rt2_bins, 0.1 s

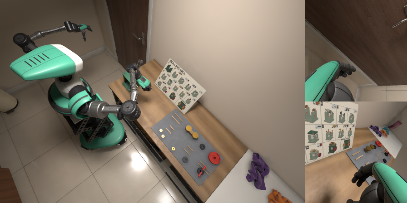R 457 -262 220, 1 3 -100, 39 -92 -2, 36, tips 15 21 125, 24 72 125, 6 72 125, -10 40 66, -22 40 59. L 384 485 258, 18 11 -98, -85 -48 -21, 96, tips 15 12 123, 21 -106 124, 4 -106 125, -13 -107 122, -28 -104 102. Base. Camera 41 -733 1187, 35 31 -88, 76 -64 7

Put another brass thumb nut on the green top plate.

0 124 107 128 128 128 129 159 128 128 128 128 128 128 128 128 128 128 128 128 128 128 128 128 128 128 128 128 128 0 128 128 128 128 128 128 128 128 128 128 128 128 128 128 128 128 128 128
